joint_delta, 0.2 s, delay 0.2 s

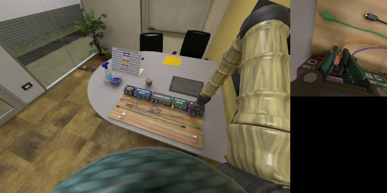R joints 118 28 -13 108 -7 -6 4, 570 -515 66, 0 0 -100, 48 88 0, 16. Torso joints 791. Camera 128 -13 887, 65 -10 -75, -15 -99 0

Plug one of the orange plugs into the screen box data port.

R498500501497500498500484
